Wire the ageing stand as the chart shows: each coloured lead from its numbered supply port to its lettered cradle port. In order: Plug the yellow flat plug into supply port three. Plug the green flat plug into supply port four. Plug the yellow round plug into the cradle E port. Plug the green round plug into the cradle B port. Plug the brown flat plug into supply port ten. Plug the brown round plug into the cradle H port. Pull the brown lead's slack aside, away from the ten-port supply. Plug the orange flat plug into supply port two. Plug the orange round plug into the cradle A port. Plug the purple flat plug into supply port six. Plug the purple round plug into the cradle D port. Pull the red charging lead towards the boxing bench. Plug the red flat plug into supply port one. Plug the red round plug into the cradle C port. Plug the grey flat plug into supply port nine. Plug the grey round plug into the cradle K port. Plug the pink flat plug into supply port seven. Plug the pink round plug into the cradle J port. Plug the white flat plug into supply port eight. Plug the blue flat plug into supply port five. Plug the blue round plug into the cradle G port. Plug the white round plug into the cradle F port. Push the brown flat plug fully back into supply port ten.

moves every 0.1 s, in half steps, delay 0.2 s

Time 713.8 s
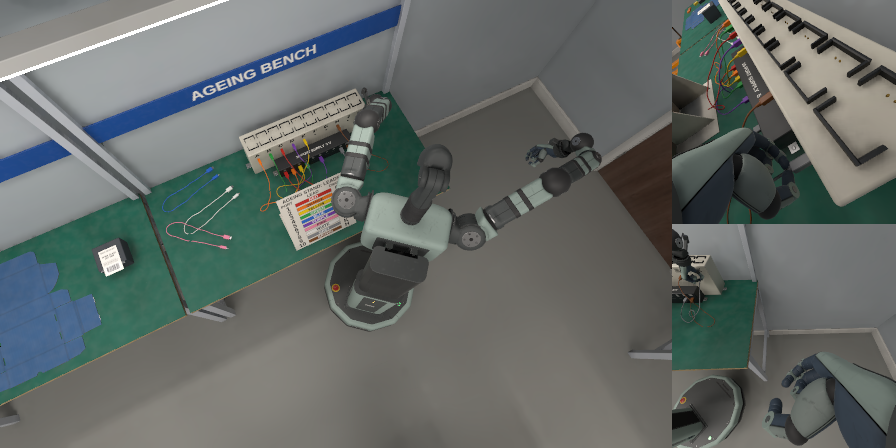C573 R692842426445570455503556583010t515524591i514556592m505536562r492534555e674778378 L536898505521588542572457554000t513469591i516456592m505463553r492464547e532804444

hold
Lt502492496i501508496m500499500
L500498492t502491495i501508495
L500498492t502490495i501509495
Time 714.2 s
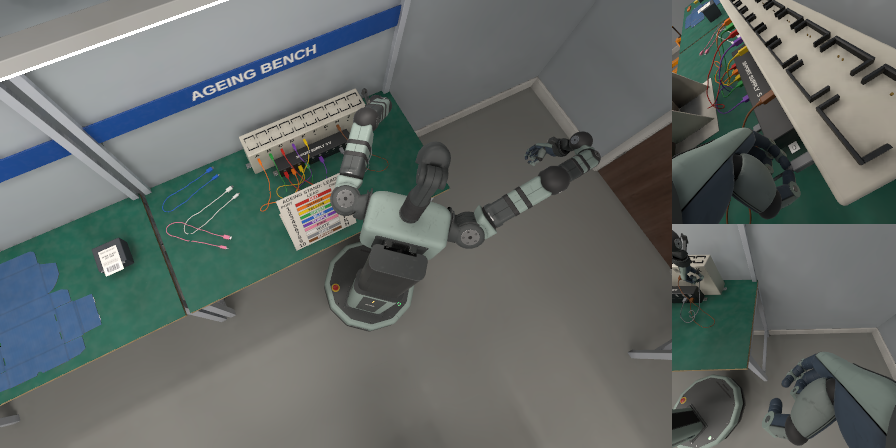C573 R692842426445570455503556583010t515524591i514556592m505536562r492534555e674778378 L537898504521588543572456554000t514469591i517457592m505463553r492464547e532802444

Lt502489494i502510494
L497498497
Li502510493
hold
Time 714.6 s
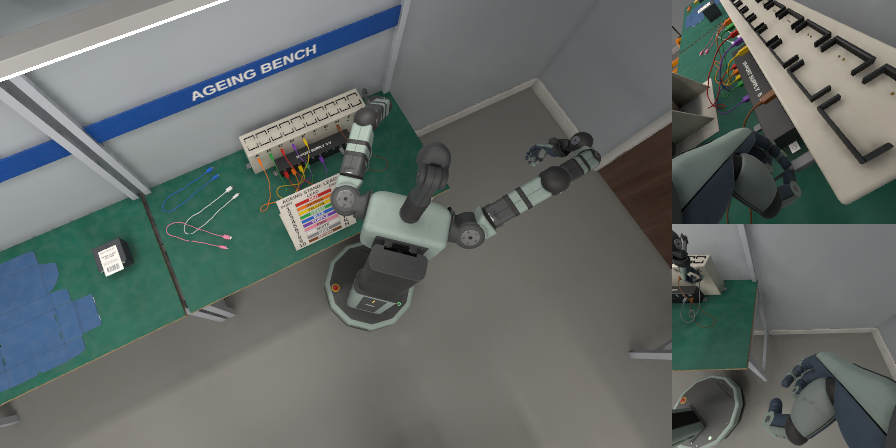C573 R692842426445570455503556583010t515524591i514556592m505536562r492534555e674778377 L537898504521588543572456554000t514470591i516457592m505462553r492464547e532802444

hold
L497498497
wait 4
Lt502490495i502507495m500501501r500501501
Lt501497498i500499498m500500502r500501504
Lt501504499i499490499m500503506r500501506
Lt501507500i499488500m500501505r500500506
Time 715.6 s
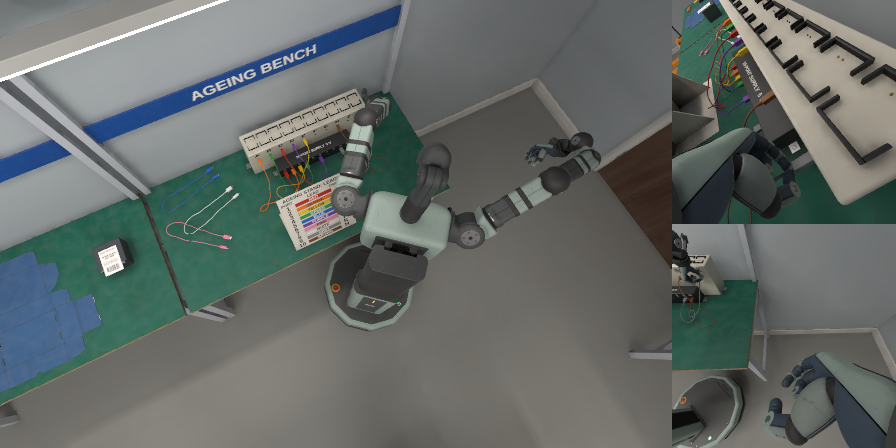C573 R692842426445570455503556583010t515524591i514556592m505536562r492534555e674777377 L537898504521588543572456554000t514470591i516457592m505462554r492464548e532802444

Lt500508501i498488501r500501505
Lt500505500i499495501m500500502
Lt500501499m500500504r500501502
Lt500500499
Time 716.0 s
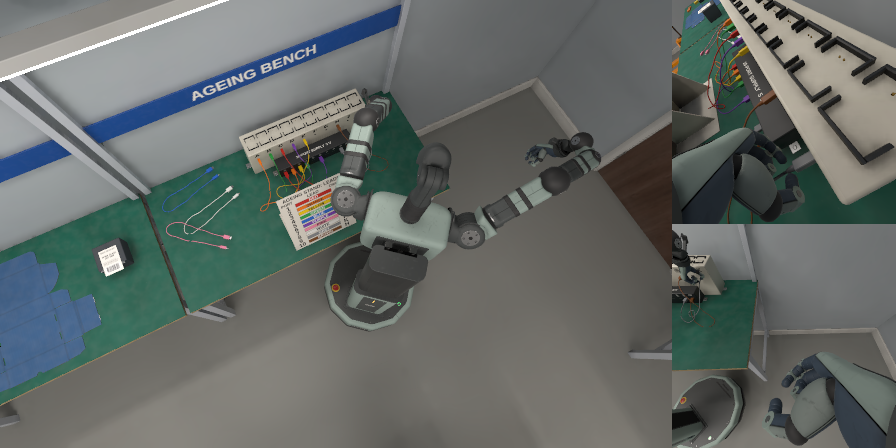C573 R692842426445570455503556583010t515524591i514556592m505536562r492534555e674777377 L537898504521588543572457554009t514476591i514445592m505464558r492465554e532802444

L499486488
L503464472499504502500
L492440461494514510500
L472424455490526519500
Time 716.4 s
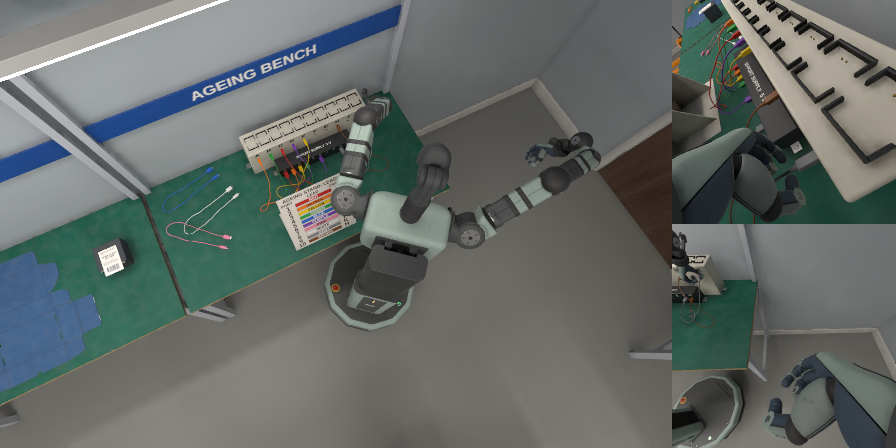C573 R692842426445570455503556583010t515524591i514556592m505536562r492534555e674778377 L537896502521588543572457554010t514477590i514444592m505464562r492466555e532800444

L453422458488536528500
L438430466486542534500
L432442474488542534500
L433452479491540531500
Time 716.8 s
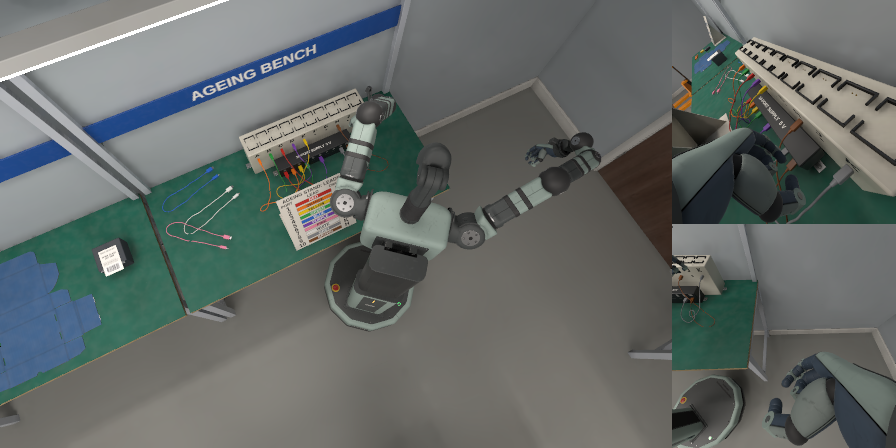C573 R692842426445570455503556583010t515524591i514556592m505536562r492534555e674778377 L530880493514594532589474538010t514477590i514444592m505464562r492466555e533785439

L443464485496532526500
L454474489499522519500
L469484493499514513500
hold
